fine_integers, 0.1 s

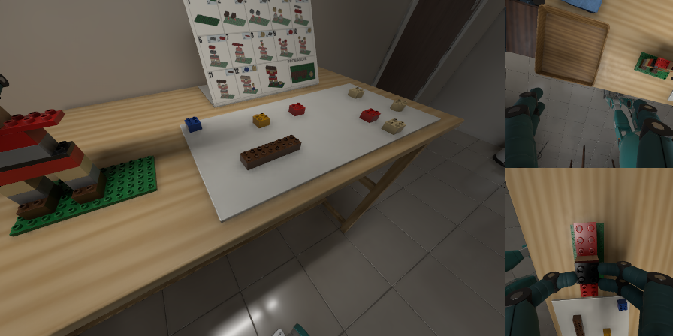R 492 75 914, -2 -1 -100, 97 -24 -2, 25, tips 0 -23 129, 12 19 129, -12 19 130. L 440 400 1124, 0 0 -100, 0 -100 0, 126, tips 0 75 145, 12 -74 147, -12 -74 147. Base. Head -39 46. Camera 168 -51 999, 54 -44 -72, -63 -78 0
49197,7541,91430,-24740,-19303,389,2549,0,-2342,12865,1151,1919,12934,-1151,1915,12951,44013,39990,112351,31411,6,50,12610,0,7514,14544,1152,-7404,14656,-1152,-7404,14655,0,0,0,-6794,7983

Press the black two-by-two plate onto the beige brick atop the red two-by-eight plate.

49205,7540,91507,-24747,-19316,425,2562,0,-2442,12865,1151,2019,12934,-1152,2015,12951,44081,40021,112413,31409,9,63,12610,0,7514,14544,1152,-7404,14656,-1151,-7404,14656,2,1,0,-6772,7975
